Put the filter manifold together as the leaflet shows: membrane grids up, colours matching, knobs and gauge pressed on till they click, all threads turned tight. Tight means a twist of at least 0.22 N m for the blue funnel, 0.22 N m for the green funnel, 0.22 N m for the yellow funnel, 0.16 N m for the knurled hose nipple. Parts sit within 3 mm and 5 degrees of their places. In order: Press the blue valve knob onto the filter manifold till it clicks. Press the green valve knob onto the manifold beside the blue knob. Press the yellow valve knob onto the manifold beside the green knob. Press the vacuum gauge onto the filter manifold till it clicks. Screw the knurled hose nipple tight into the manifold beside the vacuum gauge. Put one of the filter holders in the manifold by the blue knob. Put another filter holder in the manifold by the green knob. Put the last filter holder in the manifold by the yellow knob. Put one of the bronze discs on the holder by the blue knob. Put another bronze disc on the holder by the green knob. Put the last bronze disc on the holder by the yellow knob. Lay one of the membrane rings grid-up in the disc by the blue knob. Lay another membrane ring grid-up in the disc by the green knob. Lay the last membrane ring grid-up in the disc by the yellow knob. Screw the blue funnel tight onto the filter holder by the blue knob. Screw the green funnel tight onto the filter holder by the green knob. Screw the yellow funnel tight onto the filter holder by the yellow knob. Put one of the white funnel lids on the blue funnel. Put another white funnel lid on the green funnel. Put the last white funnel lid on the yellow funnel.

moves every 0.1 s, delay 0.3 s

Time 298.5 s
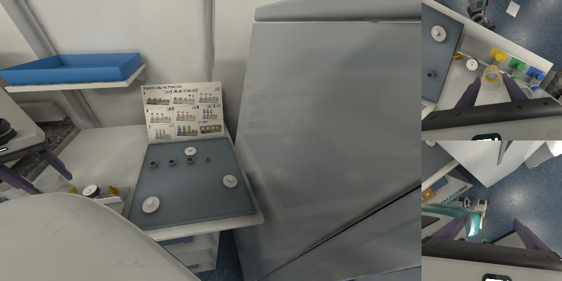C540 R560551216500600500585500447128e608505162 L380594311500600500432500427065e368536237 E531540

L500500500500449500500e501495499
L501499500500449500500
L500499500500449500500e500498500
L500500500500449500500
L500501500500449500500
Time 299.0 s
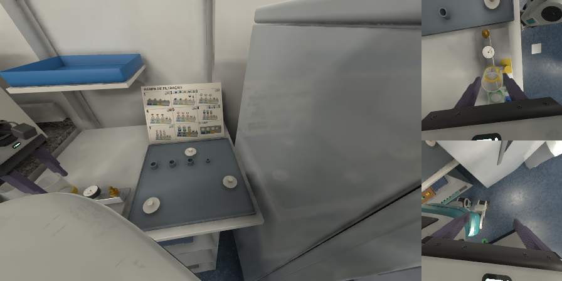C540 R560551216500600500585500447128e608505162 L380593311500600500532500405065e368532237 E531540

L500501500500448500500
L500500500500448500500e501496500
L500500500500449500500
L500499500500449499500
L500499500500449500500e501493499
